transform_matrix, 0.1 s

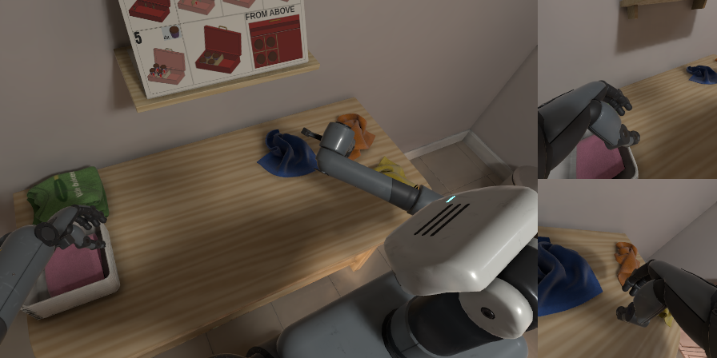R 563 -355 900, -1 1 -100, 47 -88 -1, 32, tips 17 24 123, 26 71 124, 6 73 125, -15 73 121. L 544 332 986, -7 -49 -87, -99 16 -1, 43, tips 16 -17 124, 26 -76 125, 6 -77 125, -15 -77 121. Base. Camera 66 227 1757, 48 -34 -81, -46 -88 10
right matrix: 0.880 0.474 -0.007 0.563 0.474 -0.880 0.006 -0.355 -0.003 -0.009 -1.000 0.900; gripper: 0.032; thumb: 0.017 0.024 0.123; index: 0.026 0.071 0.124; middle: 0.006 0.073 0.125; ring: -0.015 0.073 0.121
left matrix: -0.146 -0.987 -0.068 0.544 -0.854 0.160 -0.494 0.332 0.499 -0.014 -0.867 0.986; gripper: 0.043; thumb: 0.016 -0.017 0.124; index: 0.026 -0.076 0.125; middle: 0.006 -0.077 0.125; ring: -0.015 -0.077 0.121
base: 0.000 0.000 0.000

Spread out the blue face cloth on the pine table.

right matrix: 0.926 0.378 -0.007 0.578 0.378 -0.926 0.006 -0.358 -0.004 -0.009 -1.000 0.888; gripper: 0.033; thumb: 0.016 0.022 0.124; index: 0.026 0.072 0.125; middle: 0.006 0.071 0.124
left matrix: -0.161 -0.982 -0.100 0.537 -0.804 0.190 -0.563 0.314 0.572 -0.010 -0.820 0.989; gripper: 0.044; index: 0.026 -0.077 0.125; middle: 0.006 -0.076 0.125
